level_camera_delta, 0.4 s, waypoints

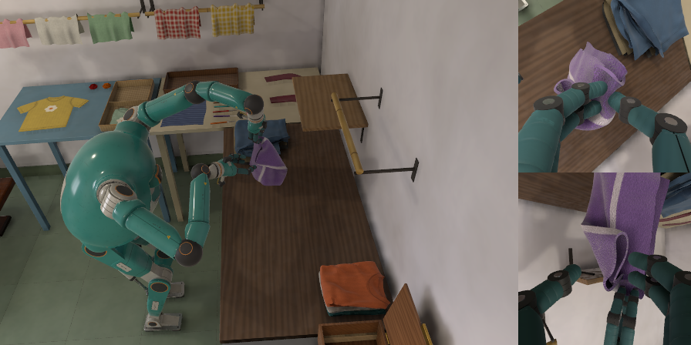R -100 1125 1307, 69 37 62, -67 -1 74, 50, tips 0 -34 145, 12 33 147, -12 33 147. L -51 1066 1405, 4 92 40, 52 -36 78, 2, tips 0 12 144, 12 -5 146, -12 -10 145. Base. Camera 2170, -3 67 74, 100 5 0

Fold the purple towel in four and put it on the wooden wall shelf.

R500500503500501500499t500501500i500500500m500500500 L500500500500500500498t500487494i500511495m500507496 B500500500
